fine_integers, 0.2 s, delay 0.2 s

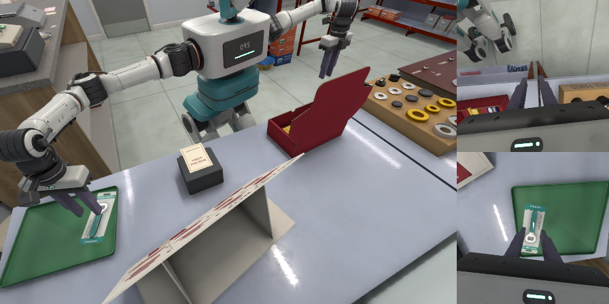R 304 -712 62, 0 0 -100, -54 -84 0, 39. L 327 328 118, 0 0 -100, 16 99 0, 32. Base. Camera 792 -577 603, -55 41 -73, 62 78 -3
30441,-71184,6180,30121,-8922,-32,3923,32737,32811,11764,2560,31305,-6,3152,0,0,0

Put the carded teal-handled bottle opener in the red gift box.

30703,-71132,6179,30105,-8924,-14,3923,32734,32816,11762,2561,31305,-5,3152,1,-2,0
